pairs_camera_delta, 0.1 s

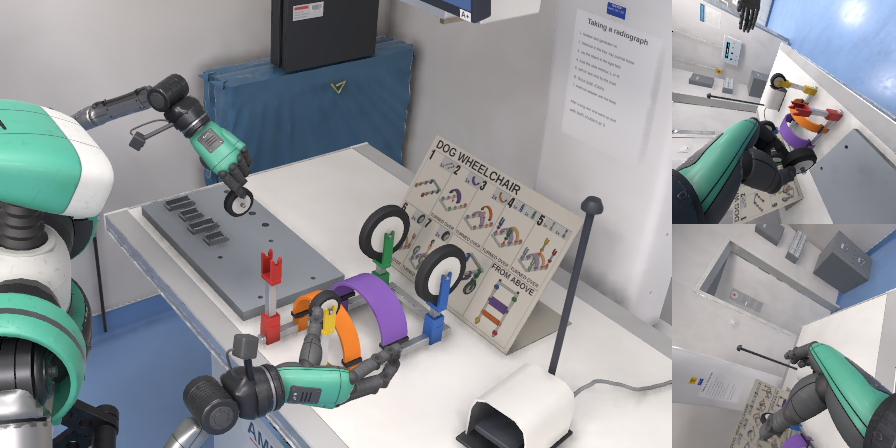R 26 148 1143, 43 -54 72, 88 43 -20, 96, tips 15 -12 123, 21 106 124, 4 106 125, -13 107 122, -28 104 102. L -189 -66 1620, 35 60 72, -59 -46 67, 6, tips 15 -32 124, 16 -61 126, 7 -45 62, -10 -43 56, -22 -42 51. Base. Camera 1066, 5 -85 -52

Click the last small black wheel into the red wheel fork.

R: position x=+0 y=+0 z=+0 | L: position x=+25 y=+15 z=-45 rotation rx=-0.2 ry=+0.2 rz=-0.2 grip=-6 thumb thumb_x=+2 thumb_y=-20 thumb_z=-6 index index_x=+3 index_y=+19 index_z=-7 middle middle_x=+0 middle_y=+0 middle_z=+0 ring ring_x=+0 ring_y=+0 ring_z=+0 little little_x=+1 little_y=+1 little_z=+0 | base forward=+0 left=+0 turn_left=+0.0
